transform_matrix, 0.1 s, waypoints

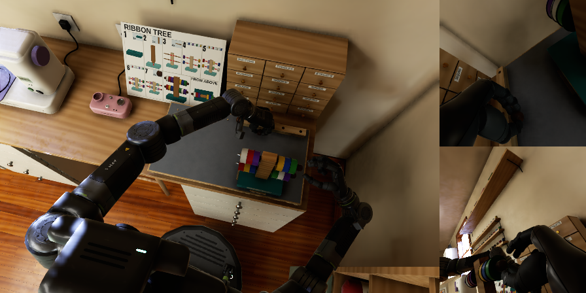R 462 -273 207, -10 99 3, 69 5 72, 30, tips 15 25 124, 24 69 125, 6 69 125, -10 40 66, -21 39 60. L 601 -81 72, 6 1 -100, -34 94 -1, 15, tips 15 -32 124, 24 -60 126, 7 -62 125, -10 -41 58, -21 -40 53. Base. Camera 100 -119 1059, 36 15 -92, 38 -93 0
right matrix: -0.715 0.692 -0.103 0.462 -0.098 0.047 0.994 -0.273 0.693 0.720 0.034 0.207; gripper: 0.030; thumb: 0.015 0.025 0.124; index: 0.024 0.069 0.125; middle: 0.006 0.069 0.125; ring: -0.010 0.040 0.066; little: -0.021 0.039 0.060
left matrix: -0.939 -0.340 0.057 0.601 -0.339 0.941 0.012 -0.081 -0.057 -0.008 -0.998 0.072; gripper: 0.015; thumb: 0.015 -0.032 0.124; index: 0.024 -0.060 0.126; middle: 0.007 -0.062 0.125; ring: -0.010 -0.041 0.058; little: -0.021 -0.040 0.053
base: 0.000 0.000 0.000

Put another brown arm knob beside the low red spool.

right matrix: -0.715 0.692 -0.103 0.462 -0.097 0.048 0.994 -0.273 0.693 0.720 0.033 0.207; thumb: 0.014 0.024 0.124; ring: -0.010 0.040 0.065; little: -0.021 0.039 0.059
left matrix: -0.917 -0.398 0.004 0.597 -0.397 0.912 -0.104 -0.077 0.038 -0.097 -0.995 0.098; gripper: 0.000; thumb: 0.016 -0.042 0.121; index: 0.023 -0.055 0.124; middle: 0.006 -0.058 0.123; ring: -0.010 -0.041 0.057; little: -0.021 -0.041 0.052
base: 0.000 0.000 -0.001
